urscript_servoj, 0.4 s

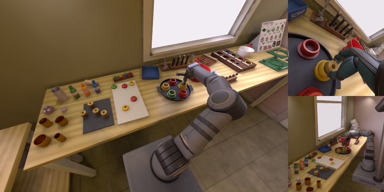R joints -96 -49 -120 85 -66 39 38, 476 -386 63, 0 0 -100, 73 -68 0, 31, tips 12 17 105, 20 60 105, 6 60 105. Torso joints 494. Base. Camera 12 129 613, 61 -24 -76, -36 -93 0
servoj([-1.6786, -0.8479, -2.0989, 1.4810, -1.1592, 0.6855, 0.6654])
rq_move(158)
set_thumb([0.012, 0.017, 0.105])
set_index([0.020, 0.060, 0.105])
set_middle([0.006, 0.060, 0.105])
set_torso([0.494])
set_base([0.000, 0.000, 0.0000])

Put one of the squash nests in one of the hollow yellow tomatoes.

servoj([-1.6854, -0.8558, -2.1161, 1.4929, -1.1780, 0.6655, 0.6861])
rq_move(204)
set_thumb([0.013, 0.020, 0.105])
set_index([0.020, 0.059, 0.105])
set_middle([0.006, 0.059, 0.105])
set_base([0.000, 0.000, -0.0001])
